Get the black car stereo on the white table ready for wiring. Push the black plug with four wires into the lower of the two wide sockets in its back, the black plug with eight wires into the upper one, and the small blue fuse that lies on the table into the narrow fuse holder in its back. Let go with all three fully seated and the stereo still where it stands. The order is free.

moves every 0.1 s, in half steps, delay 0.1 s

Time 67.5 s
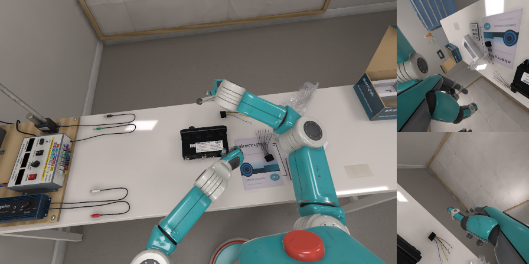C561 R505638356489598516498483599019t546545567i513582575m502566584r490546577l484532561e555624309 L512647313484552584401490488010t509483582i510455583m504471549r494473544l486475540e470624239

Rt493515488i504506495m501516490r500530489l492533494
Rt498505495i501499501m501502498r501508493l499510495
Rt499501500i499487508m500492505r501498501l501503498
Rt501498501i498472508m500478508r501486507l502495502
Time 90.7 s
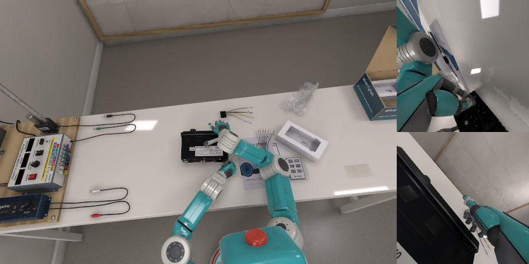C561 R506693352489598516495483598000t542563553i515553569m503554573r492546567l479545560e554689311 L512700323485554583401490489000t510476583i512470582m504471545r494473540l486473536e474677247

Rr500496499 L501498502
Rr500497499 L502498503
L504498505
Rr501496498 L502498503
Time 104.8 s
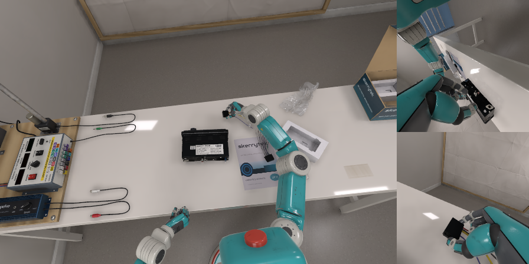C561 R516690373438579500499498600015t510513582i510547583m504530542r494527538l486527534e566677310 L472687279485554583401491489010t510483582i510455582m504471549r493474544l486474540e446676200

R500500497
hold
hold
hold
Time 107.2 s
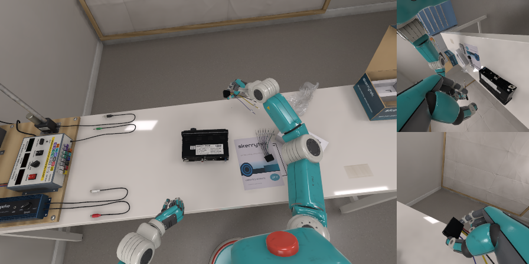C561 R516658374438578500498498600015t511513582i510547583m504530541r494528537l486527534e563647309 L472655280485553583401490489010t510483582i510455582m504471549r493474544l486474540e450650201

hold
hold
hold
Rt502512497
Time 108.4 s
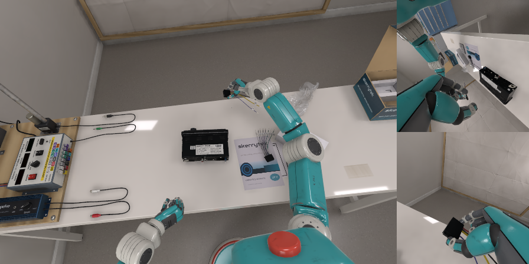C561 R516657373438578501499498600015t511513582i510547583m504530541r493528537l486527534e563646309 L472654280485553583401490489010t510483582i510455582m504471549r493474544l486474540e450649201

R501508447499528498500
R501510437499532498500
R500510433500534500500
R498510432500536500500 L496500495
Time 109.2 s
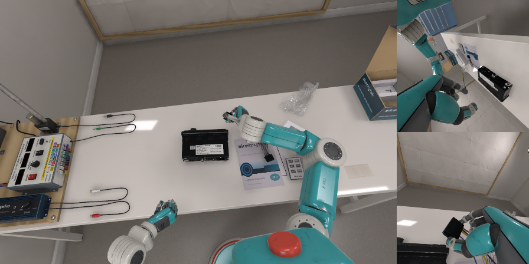C561 R516662350447580528546499589015t511513582i510547583m504530541r493528537l486527534e576646305 L466654278485553583401490489010t510483582i510455582m504471549r493474544l486474540e450649199

R498512432499538498500 L453500480
R497510435499536498500 L464500484
R498508447499530498500 L480500490
R499506458499522498500e470496510 L494498495500500500500
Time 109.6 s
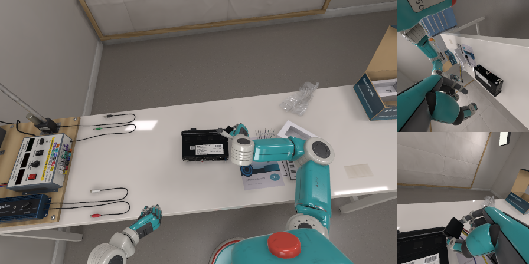C561 R516665337457580541568498574015t511513582i510547583m504530541r493528537l486527534e570649307 L457655275485553583401490489010t510483582i510455582m504471549r493474544l486474540e450650197

R498506464499518498500e473464510
R500506466500518500500e474444509
R500506463500522500500e468430504 Le501500504
R500508456499526498500t499511498e457428502
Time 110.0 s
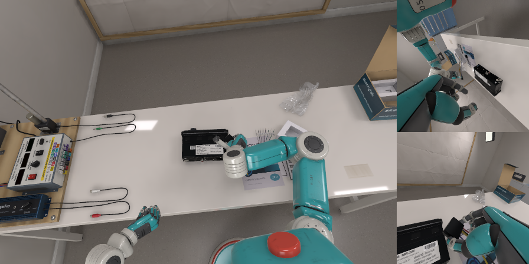C561 R515667330463580547577498563015t511513582i510547583m504530541r493528537l486527534e565643309 L456654275485553583401490489010t510483582i510455582m504471549r493474544l486474540e450650197

R502508452499530498500e445432496
R503510446499534498500e437440492
R500512446499536498500t501512498e429454488
R494520455499538498500e427474489
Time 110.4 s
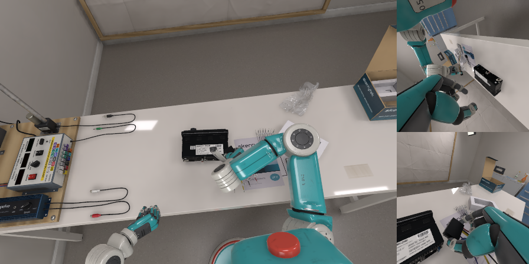C561 R515669320475581553589498545015t509513582i510547583m504530541r493528537l486527534e555629308 L456654274485553583401490489010t510483582i510455582m504471549r493474544l486474540e450650197

R486528468497538500500e430492489
R483534480496538501500e437500489
R482536489494538502500e446512490
R481536491494538502500
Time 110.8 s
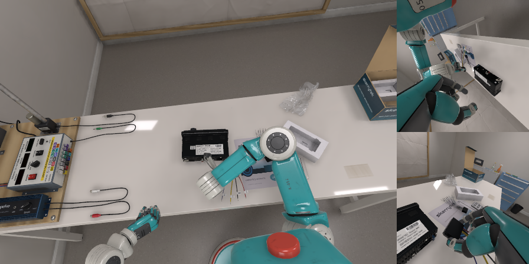C561 R512675314491582556598498519015t510513582i510547583m504530541r493528537l486527534e541626306 L456654274485553583401490489010t510483582i510455582m504471549r493474544l486474540e450650197

R481538491496538501500
R480538493496536501500
R482542496496532501500t502512497
R490554503496522501500
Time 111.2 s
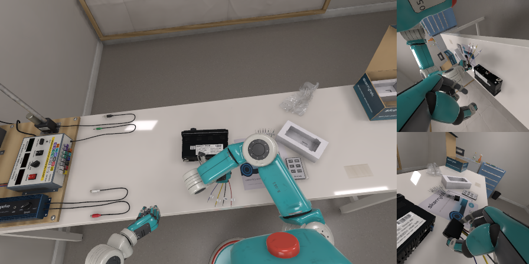C561 R508684313506584554600499491015t510513582i510547583m504530541r493528537l486527534e532631305 L456654274485553583401490489010t510483582i510455582m504471549r493474544l486474540e450650197

R497562510498512501500
R501558514
R502548516
R502534516
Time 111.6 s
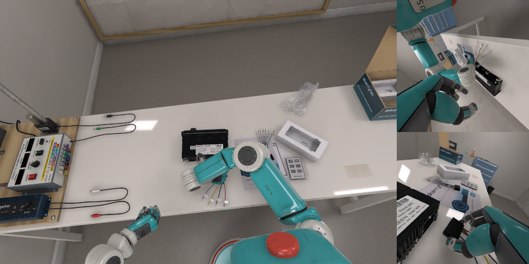C561 R507696315510585552599499483015t511513582i510547583m504530541r493528537l486527534e527639304 L456654274485553583401490489010t510483582i510455582m504471549r493474544l486474540e450650196

R503522515
R503512508
hold
hold
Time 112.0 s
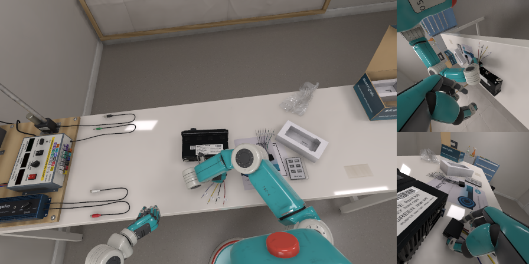C561 R507700318510585552599499483015t511513582i510547583m504530541r493528537l486527534e526643304 L456654274485553583401490489010t510483582i510455582m504471549r493474544l486474540e450650196

hold
hold
hold
R504498499 L503500500
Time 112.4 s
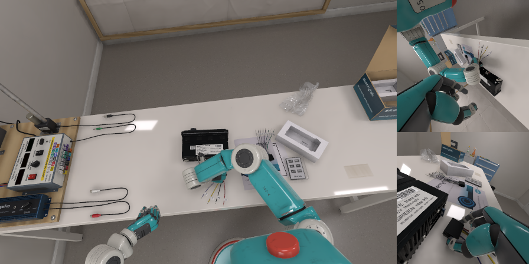C561 R507700318510585552599499484015t511513582i510547583m504530541r493528537l486527534e526643304 L456654274485553583401490489010t510483582i510455582m504471549r493474544l486474540e450650196

hold
R503498500 L504498499
hold
hold
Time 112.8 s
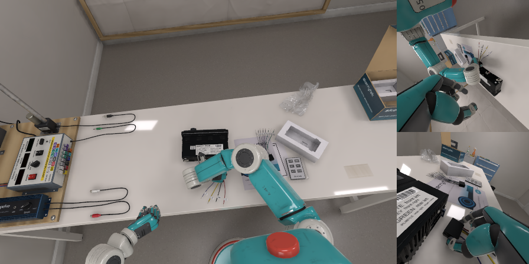C561 R507700318510585552599499484015t511513582i510547583m504530541r493528537l486527534e527643304 L456654275485553583401490489010t510483582i510455582m504471549r493474544l486474540e450650197

R504500505504500499500
R504502512510498497500
R502504513512496496500
R501504512509496496500
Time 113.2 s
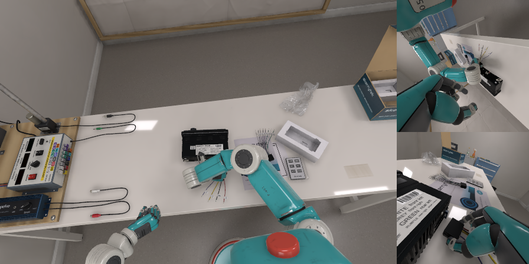C561 R507701320510582557599498485015t511513582i510547583m504530541r493528537l486527534e526644303 L456654275485553583401490489010t510483582i510455582m504471549r493474544l486474540e450650197

hold
R503498500503500500500
hold
hold
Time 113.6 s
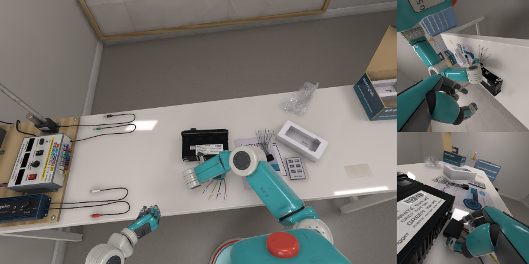C561 R507701321511580559599498485015t511513582i510547583m504530541r493528537l486527534e525644303 L456654275485553583401490489010t510483582i510455582m504471549r493474544l486474540e450650197

R504500502
R504500505499500498500
hold
R503498500
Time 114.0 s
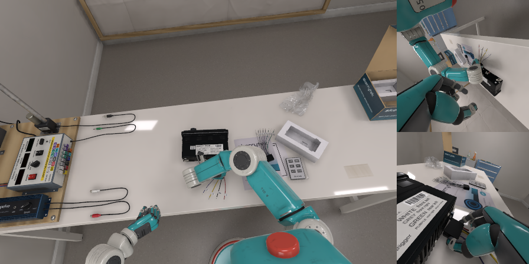C561 R507701322511580559599497485015t511513582i510547583m504530541r493528537l486527534e525644303 L456654275485553583401490489010t510483582i510455582m504471549r493474544l486474540e450650197

R503498500
hold
R503500500
R500500500
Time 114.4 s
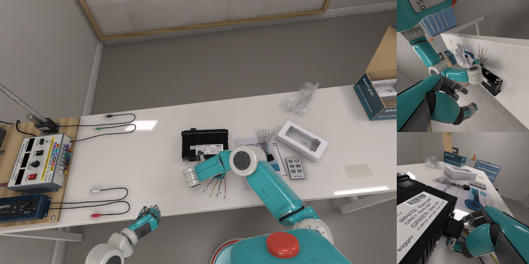C561 R507701323511580558599497485015t511513582i510547583m504530541r493528537l486527534e525644303 L456654275485553583401490489010t510483582i510455582m504471549r493474544l486474540e450650197

hold
R502500499
R502500499500496500500
R504498499497494500500
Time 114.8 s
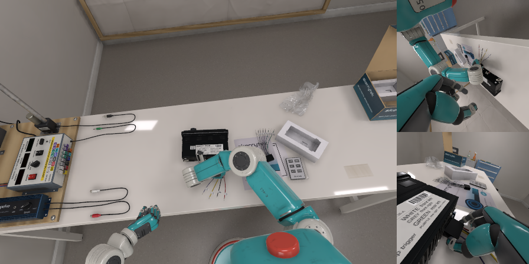C561 R507702323511580559599497486015t511513582i510547583m504530541r493528537l486527534e525645303 L456654275485553583401490489010t510483582i510455582m504471549r493474544l486474540e450650197

R506498501496492501500
R506498501496492501500
R504498499497492500500
R504496499497492500500
